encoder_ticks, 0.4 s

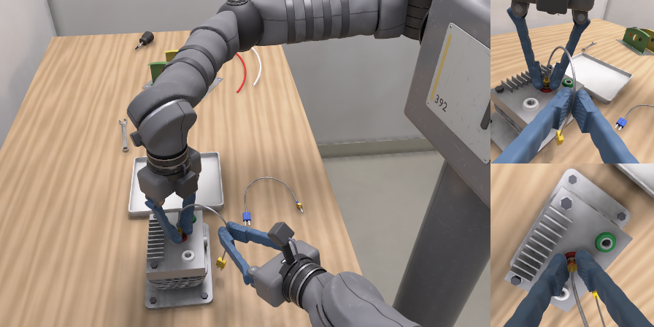R joints 85 17 -86 79 -132 112 80, 582 -43 92, 0 0 -100, -82 -58 0, 9. L joints 74 55 -103 121 134 9 111, 503 19 126, 43 -87 -24, -90 -44 -1, 0. Camera 610 531 731, -19 -73 -65, -97 26 0
3011,2247,1072,2951,549,3321,2956,9,2892,2672,875,3427,3572,2145,3313,0

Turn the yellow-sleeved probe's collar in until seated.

2957,2239,1158,2952,438,3404,3549,0,2892,2672,876,3427,3572,2145,3313,0
